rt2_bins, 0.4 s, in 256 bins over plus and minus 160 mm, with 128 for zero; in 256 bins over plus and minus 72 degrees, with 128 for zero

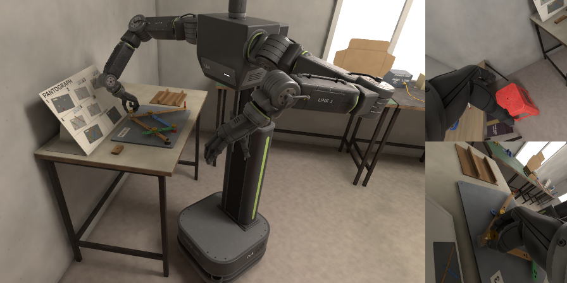R 279 -478 65, 0 0 -100, -99 13 0, 18, tips 12 23 104, 20 53 105, 5 54 105, -8 35 49, -18 34 44. L 398 371 314, 0 0 -100, -87 50 0, 81, tips 13 10 103, 18 -89 104, 3 -90 105, -11 -90 102, -24 -88 86. Base. Camera 804 773 699, -56 -64 -52, -77 63 6

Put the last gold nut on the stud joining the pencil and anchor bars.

0 127 126 122 128 128 128 244 128 128 128 128 128 128 128 128 128 128 128 128 128 128 128 128 128 128 128 128 128 0 128 128 128 128 128 128 128 128 128 128 128 128 128 128 128 128 128 128
